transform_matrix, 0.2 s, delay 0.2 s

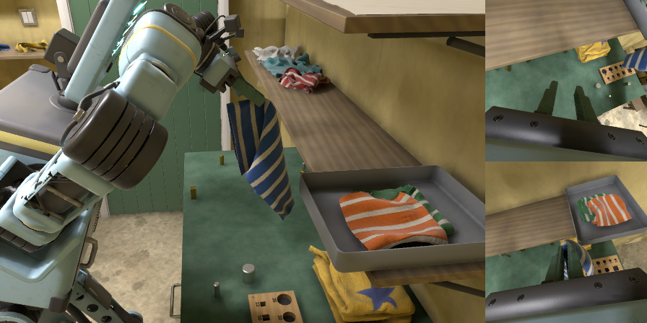R 476 -115 1346, 77 -1 -64, 0 -100 0, 8. L 482 225 1256, 52 -31 -79, -50 -86 0, 30. Base. Camera 364 -857 1600, 10 88 -47, 99 -11 0
right matrix: 0.637 -0.005 0.771 0.476 0.000 -1.000 -0.006 -0.115 0.771 0.003 -0.637 1.346; gripper: 0.008
left matrix: 0.687 -0.503 0.524 0.482 -0.398 -0.864 -0.308 0.225 0.608 0.002 -0.794 1.256; gripper: 0.030
base: 0.000 0.000 0.000

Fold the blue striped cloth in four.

right matrix: 0.637 -0.005 0.771 0.476 0.000 -1.000 -0.006 -0.115 0.771 0.004 -0.637 1.346; gripper: 0.004
left matrix: 0.687 -0.503 0.524 0.482 -0.398 -0.864 -0.308 0.225 0.608 0.003 -0.794 1.256
base: 0.005 -0.040 0.000
